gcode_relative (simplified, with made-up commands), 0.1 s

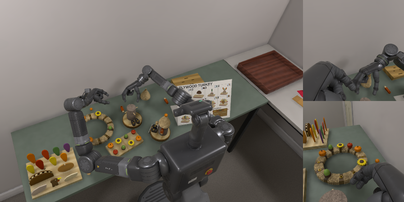R 581 45 153, -55 31 -77, 48 88 1, 67, tips 15 6 124, 24 88 126, 7 88 125, -10 40 66, -21 39 59. L 513 233 330, -24 -78 -57, -95 30 0, 27, tips 15 -18 124, 15 -76 126, 6 -44 74, -10 -40 66, -22 -39 60. Base. Camera -370 525 1374, 55 -37 -75, -49 -87 7

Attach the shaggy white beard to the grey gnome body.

T2 G91 G1 X0.0 Y0.0 Z0.0 A0.0 B0.0 C0.0 S26.7
